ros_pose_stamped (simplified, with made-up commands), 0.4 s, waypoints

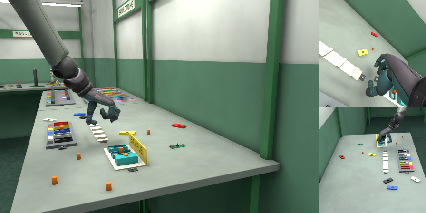R 513 221 65, 2 1 -100, 88 48 2, 30, tips 16 16 107, 16 78 108, 6 43 74, -10 40 65, -21 38 58. Base. Camera 759 -671 302, -5 98 -19, 100 5 -1
pose: {position: {x: 0.5135, y: 0.2207, z: 0.0655}, orientation: {x: 0.509, y: 0.861, z: 0.010, w: 0.007}}
gripper: {position: 0.0299}
thumb: {thumb_x: 0.0156, thumb_y: 0.0158, thumb_z: 0.1070}
index: {index_x: 0.0159, index_y: 0.0780, index_z: 0.1076}
middle: {middle_x: 0.0062, middle_y: 0.0435, middle_z: 0.0741}
ring: {ring_x: -0.0099, ring_y: 0.0398, ring_z: 0.0649}
little: {little_x: -0.0213, little_y: 0.0383, little_z: 0.0584}
base: {forward: 0.0000, left: 0.0000, turn_left: 0.000}

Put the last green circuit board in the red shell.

pose: {position: {x: 0.6796, y: 0.1919, z: 0.0655}, orientation: {x: 0.500, y: 0.866, z: 0.005, w: 0.002}}
gripper: {position: 0.0303}
thumb: {thumb_x: 0.0155, thumb_y: 0.0165, thumb_z: 0.1070}
index: {index_x: 0.0163, index_y: 0.0785, index_z: 0.1072}
middle: {middle_x: 0.0062, middle_y: 0.0438, middle_z: 0.0738}
ring: {ring_x: -0.0099, ring_y: 0.0397, ring_z: 0.0660}
little: {little_x: -0.0213, little_y: 0.0392, little_z: 0.0592}
base: {forward: -0.0001, left: 0.0000, turn_left: 0.000}
